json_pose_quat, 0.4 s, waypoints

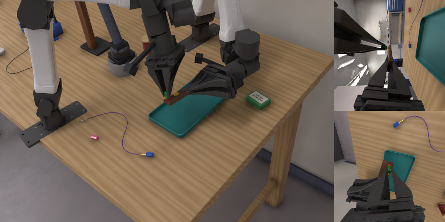R 328 -71 934, 24 -1 -97, -86 -46 -21, 11. L 341 -14 911, -6 -100 -2, 24 0 -97, 7. Camera 902 -471 1533, -60 41 -69, 64 76 -10
{"right": {"position": [0.328, -0.071, 0.934], "rotation": [0.061, -0.847, 0.517, -0.106], "gripper": 0.011}, "left": {"position": [0.341, -0.014, 0.911], "rotation": [0.062, 0.106, 0.705, -0.698], "gripper": 0.007}}

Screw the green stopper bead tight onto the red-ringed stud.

{"right": {"position": [0.327, -0.071, 0.934], "rotation": [0.101, -0.543, 0.831, -0.068], "gripper": 0.009}, "left": {"position": [0.341, -0.014, 0.912], "rotation": [0.058, 0.103, 0.703, -0.702], "gripper": 0.000}}
